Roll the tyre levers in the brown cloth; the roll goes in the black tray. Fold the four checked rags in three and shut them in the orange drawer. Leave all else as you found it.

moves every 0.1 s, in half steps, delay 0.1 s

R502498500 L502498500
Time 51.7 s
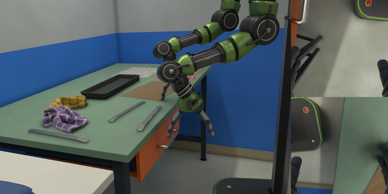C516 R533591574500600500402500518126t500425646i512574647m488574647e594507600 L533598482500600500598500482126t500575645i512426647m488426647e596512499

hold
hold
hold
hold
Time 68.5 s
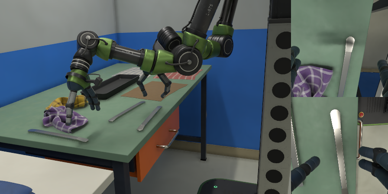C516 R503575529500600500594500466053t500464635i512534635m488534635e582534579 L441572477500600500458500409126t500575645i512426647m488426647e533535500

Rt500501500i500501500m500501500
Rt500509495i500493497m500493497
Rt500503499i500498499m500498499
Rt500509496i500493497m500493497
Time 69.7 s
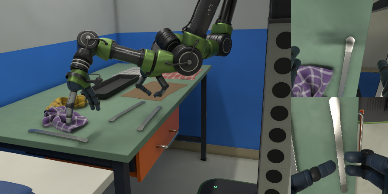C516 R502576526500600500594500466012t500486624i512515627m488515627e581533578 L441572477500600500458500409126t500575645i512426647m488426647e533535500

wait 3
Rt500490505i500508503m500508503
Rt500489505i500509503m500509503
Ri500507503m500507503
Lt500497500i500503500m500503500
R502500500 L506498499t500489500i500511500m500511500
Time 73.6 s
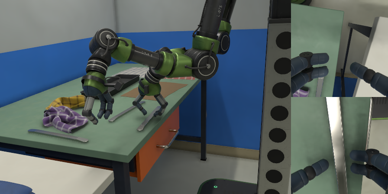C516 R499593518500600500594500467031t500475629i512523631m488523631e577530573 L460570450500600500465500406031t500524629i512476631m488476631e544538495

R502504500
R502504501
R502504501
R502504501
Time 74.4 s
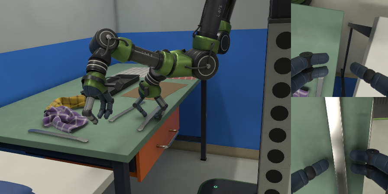C516 R499595518500600500594500467031t500475629i512523631m488523631e577530573 L460570450500600500465500406031t500524629i512476631m488476631e544538495

R502504501
R502504501
R502504500
R502506500
R502498501
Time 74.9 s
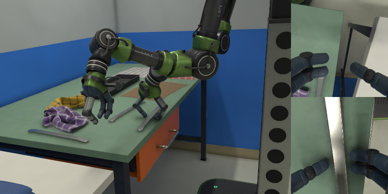C516 R499595518499600500594501467030t500476629i512523631m488523631e577529573 L460570450500600500465500406031t500524629i512476631m488476631e544538495

R502498501t500499501
Rt500498501
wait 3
Rt500500501i500499500m500499500
Rt500505500i500495500m500495500
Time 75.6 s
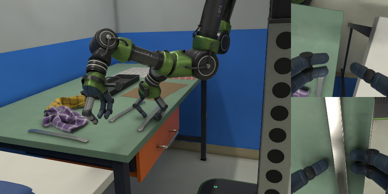C516 R499595518499600500594500467031t500475629i512523631m488523631e577529573 L460570450500600500465500406031t500524629i512476631m488476631e544538495

hold
Rt500505500i500495500m500495500
Rt500505500i500495500m500495500
Rt500505500i500500499m500500499
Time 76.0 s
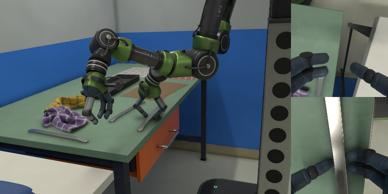C516 R499595518499600500594500467022t500480629i512519631m488519631e577529573 L460570450500600500465500406031t500524629i512476631m488476631e544538495

Rt500502499i500498499m500498499
Rt500503498i500497498m500497498
Ri500496499m500496499
hold
R502500501
R502502501
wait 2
R502500501
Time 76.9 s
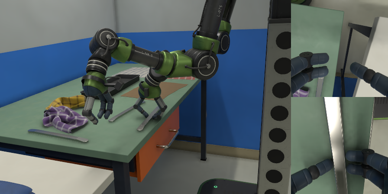C516 R499595518500600500594500467019t500482629i512518630m488518630e577529573 L460570450500600500465500406031t500524629i512476631m488476631e544538495

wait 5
R502502501
hold
hold
R502500501
hold
hold
R502496501
R502492501
R502486501
R502480501
R502476500t500503499
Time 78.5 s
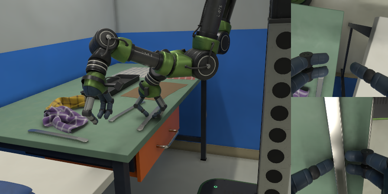C516 R499594518500600500594500467016t500483628i512516630m488516630e577530573 L460570450500600500465500406031t500524629i512476631m488476631e544538495

R502474500t500503499i500497499m500497499
R502478501t500503499i500497499m500497499
R502482501t500503502i500496501m500496501
hold
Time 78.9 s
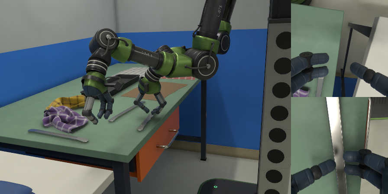C516 R499590518500600500594500467009t500487628i512513630m488513630e577530573 L460570450500600500465500406031t500524629i512476631m488476631e544538495

Rt500503502i500496501m500496501
Rt500504500i500495500m500495500
Rt500505500i500495500m500495500
R502494501t500505500i500495500m500495500
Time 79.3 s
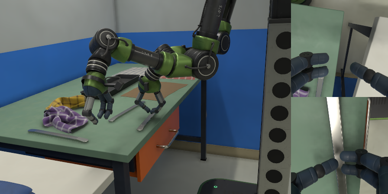C516 R499590518500600500594500467000t500491629i512508631m488508631e577530573 L460570450500600500465500406031t500524629i512476631m488476631e544538495

R502488501t500503499i500498499m500498499
R502482501t500506496i500495497m500495497
R502478501t500509494i500492496m500492496
R500482502i500493497m500493497
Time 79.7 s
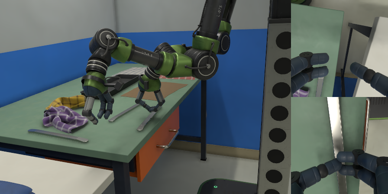C516 R499588518500600500594500467000t500495628i512504629m488504629e577530573 L460570450500600500465500406031t500524629i512476631m488476631e544538495

Rt500503498i500497499m500497499
Rt500499501i500500501m500500501
hold
hold
Rt500501500
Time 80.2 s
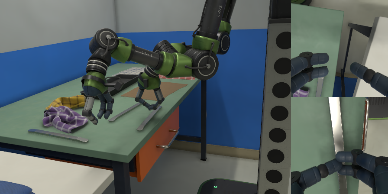C516 R499586518500600500594500467000t500495629i512504630m488503630e577530573 L460570450500600500465500406031t500524629i512476631m488476631e544538495

hold
Rt500497504i500506506m500506506
Rt500474517i500526516m500526516
Rt500451520i500552518m500552518
Rt500443511i500553511m500553511
Rt500455500i500544500m500544500
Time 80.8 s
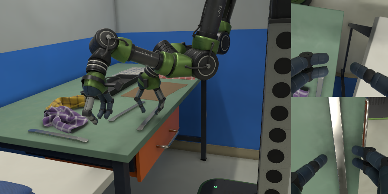C516 R499586518500600500594500467062t500460649i512540650m488540650e577530573 L460570450500600500465500406031t500524629i512476631m488476631e544538495

hold
Rt500489497i500512497m500512497
hold
Rt500502499i500498499m500498499
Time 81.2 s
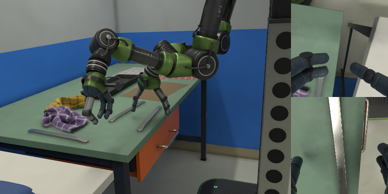C516 R499586518500600500594500467126t500426646i512572647m488572647e577530573 L460570450500600500465500406031t500524629i512476631m488476631e544538495

Rt500512500i500489500m500489500
Rt500512500i500489500m500489500
Rt500512500i500489500m500489500
Rt500511499i500490499m500490499
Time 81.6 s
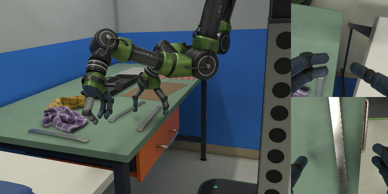C516 R499586518500600500594500467108t500437646i512562647m488562647e577530573 L460570450500600500465500406031t500524629i512476631m488476631e544538495

Rt500511500i500490500m500490500
Rt500512500i500489500m500489500
Rt500512500i500488500m500488500
Rt500512500i500489500m500489500
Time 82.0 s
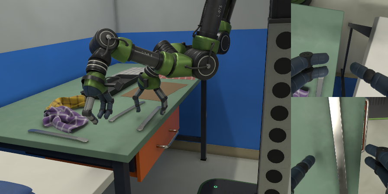C516 R499586518500600500594500467077t500453646i512547647m488547647e577530573 L460570450500600500465500406031t500524629i512476631m488476631e544538495

Rt500512500i500488500m500488500
Rt500512500i500488500m500488500
Rt500512500i500488500m500488500
Rt500511500i500488500m500488500
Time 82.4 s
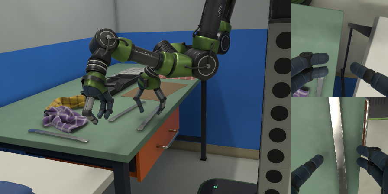C516 R499586518500600500594500467052t500466646i512535647m488535647e577530573 L460570450500600500465500406031t500524629i512476631m488476631e544538495

Rt500506499i500495499m500495499
Rt500502500i500497500m500498500
Rt500505499i500496499m500496499
Rt500513496i500489497m500489497
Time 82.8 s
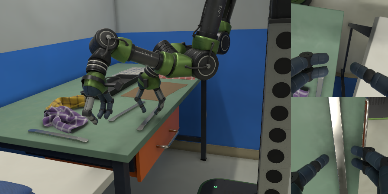C516 R499586518500600500594500467036t500474645i512527647m488527647e577530573 L460570450500600500465500406031t500524629i512476631m488476631e544538495

Rt500501500i500499500m500499500
Ri500501501m500501501
hold
Rt500497501
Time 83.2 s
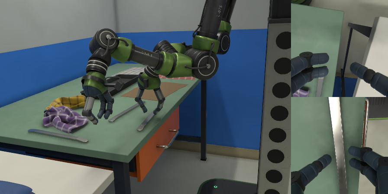C516 R499586518500600500594500467031t500476645i512524646m488524646e577530573 L460570450500600500465500406031t500524629i512476631m488476631e544538495

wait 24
R502506501
R502514501
R502520501
R502520500
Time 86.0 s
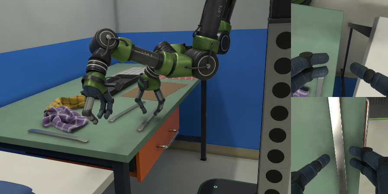C516 R499588518500600500594500467032t500475645i512524646m488524646e577530573 L460570450500600500465500406031t500524629i512476631m488476631e544538495

R502514500
hold
R502502501500500500500
hold
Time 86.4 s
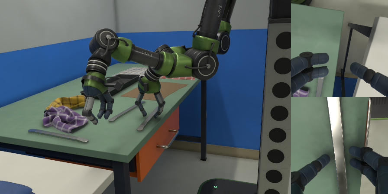C516 R499590518500600500594500467032t500475645i512524646m488524646e577530573 L460570450500600500465500406031t500524629i512476631m488476631e544538495

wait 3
R502500501
R502502501
R502504501
R502506500
R502506500
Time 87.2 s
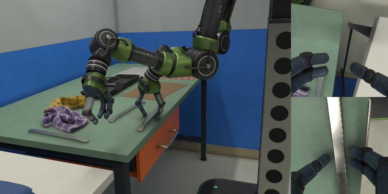C516 R499591518500600500594500467032t500475645i512524646m488524646e577530573 L460570450500600500465500406031t500524629i512476631m488476631e544538495

R502504500
R502506501
R502498501
hold
hold
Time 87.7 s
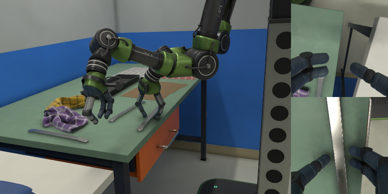C516 R499591518500600500594500467032t500475645i512524646m488524646e577529573 L460570450500600500465500406031t500524629i512476631m488476631e544538495

hold
Rt500499500
hold
Rt500505500i500495500m500495500
R502502500t500505500
Rt500505500i500495500m500495500
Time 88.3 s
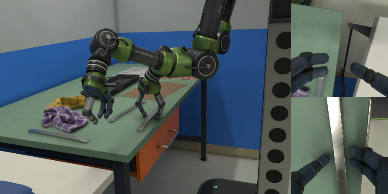C516 R499591518500600500594500467030t500476645i512523647m488523647e577530573 L460570450500600500465500406031t500524629i512476631m488476631e544538495

Rt500505500i500495500m500495500
R502504501t500505500i500495500m500495500
Rt500502500i500499500m500498500
R502504501t500505498i500496499m500496499
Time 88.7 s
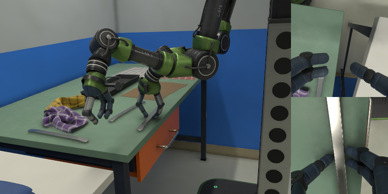C516 R499591518500600500594500467019t500481645i512518647m488518647e577529573 L460570450500600500465500406031t500524629i512476631m488476631e544538495

R502502501m500496498
Rt500506498i500495498m500495498
hold
hold
R502502501
hold
hold
hold
hold
R502504501
hold
R502502501
hold
hold
hold
hold
hold
hold
hold
hold
hold
R502500501
Ri500495499
R502502501
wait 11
R502500501
hold
R502498501
hold
hold
hold
